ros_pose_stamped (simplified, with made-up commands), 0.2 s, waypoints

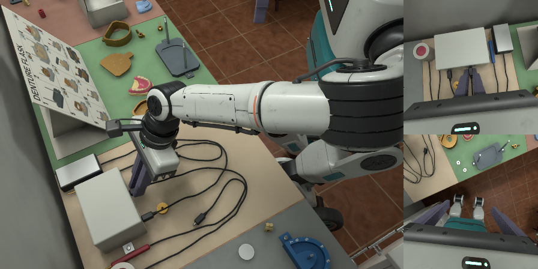R 303 -2 1042, 0 0 -100, 0 -100 0, 128. L 560 388 835, 35 23 -91, 53 -85 -1, 12. Camera 387 670 1501, 5 -54 -84, -100 -6 -2
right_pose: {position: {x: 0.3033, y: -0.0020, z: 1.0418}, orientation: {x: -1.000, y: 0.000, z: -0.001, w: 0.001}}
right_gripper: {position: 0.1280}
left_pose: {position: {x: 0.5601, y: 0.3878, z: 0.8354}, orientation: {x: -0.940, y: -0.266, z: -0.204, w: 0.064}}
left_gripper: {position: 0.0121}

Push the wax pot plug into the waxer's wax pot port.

right_pose: {position: {x: 0.3051, y: -0.0010, z: 1.0410}, orientation: {x: -1.000, y: 0.001, z: 0.000, w: 0.000}}
left_pose: {position: {x: 0.5736, y: 0.3939, z: 0.8382}, orientation: {x: -0.936, y: -0.262, z: -0.226, w: 0.066}}
left_gripper: {position: 0.0003}
